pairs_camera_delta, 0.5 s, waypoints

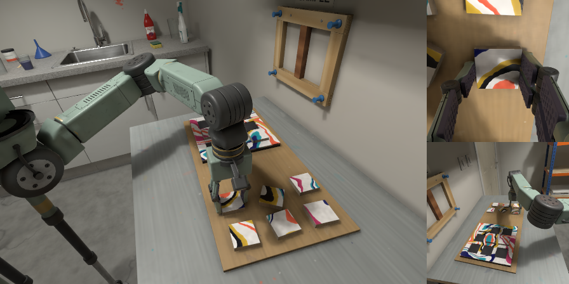R 41 135 531, 8 80 59, -97 19 -12, 54. Base. Camera 459, -8 -80 -60

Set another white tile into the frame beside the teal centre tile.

position x=-1 y=-13 z=-9 grip=-10 | base forward=+0 left=+0 turn_left=+0.0
